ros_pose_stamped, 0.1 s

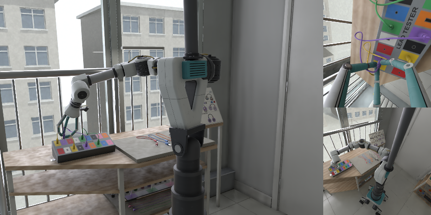R 713 164 126, 52 10 -85, -76 50 -41, 6, tips 0 -6 199, 14 8 200, -6 3 199. Base. Camera -627 870 533, 65 -74 -18, -75 -66 -1
pose: {position: {x: 0.7129, y: 0.1637, z: 0.1264}, orientation: {x: -0.492, y: 0.825, z: -0.095, w: 0.261}}
gripper: {position: 0.0065}
thumb: {thumb_x: 0.0000, thumb_y: -0.0058, thumb_z: 0.1986}
index: {index_x: 0.0138, index_y: 0.0084, index_z: 0.1998}
middle: {middle_x: -0.0063, middle_y: 0.0030, middle_z: 0.1988}
base: {forward: 0.0000, left: 0.0000, turn_left: 0.000}

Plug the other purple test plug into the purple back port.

pose: {position: {x: 0.7163, y: 0.1642, z: 0.1147}, orientation: {x: -0.487, y: 0.832, z: -0.110, w: 0.240}}
gripper: {position: 0.0000}
thumb: {thumb_x: 0.0000, thumb_y: 0.0038, thumb_z: 0.1949}
index: {index_x: -0.0021, index_y: -0.0008, index_z: 0.1938}
middle: {middle_x: 0.0059, middle_y: -0.0036, middle_z: 0.1937}
base: {forward: 0.0001, left: 0.0000, turn_left: 0.000}
